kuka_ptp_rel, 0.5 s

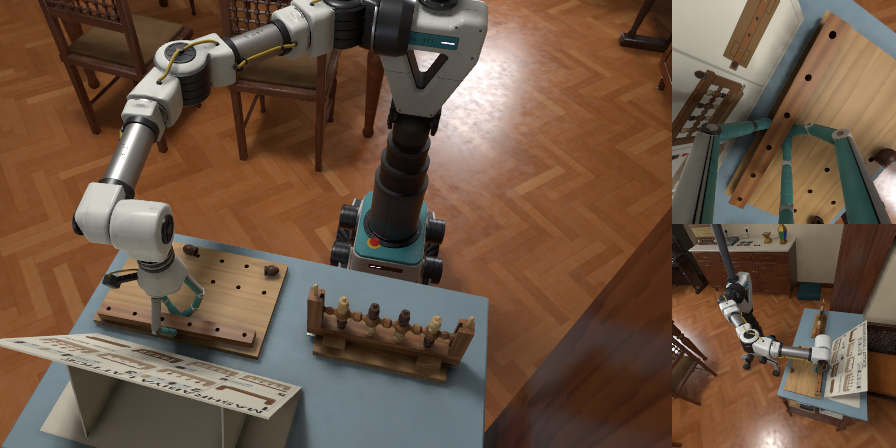R joints 99 47 -99 53 -85 85 7, 694 -406 830, 0 -1 -100, -100 3 0, 18, tips 0 -27 199, 6 8 196, -3 8 197. Torso joints 261. Base. Camera 1143 -52 1758, -63 -8 -77, -18 98 5

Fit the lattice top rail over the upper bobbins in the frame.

PTP_REL {A1 0.93, A2 0.03, A3 0.14, A4 0.23, A5 -0.03, A6 1.01, A7 0.19}
GRIP(2.2)
SET_index({index_x 2.3, index_y -0.9, index_z 0.4})
SET_middle({middle_x -2.9, middle_y -1.9, middle_z 0.4})
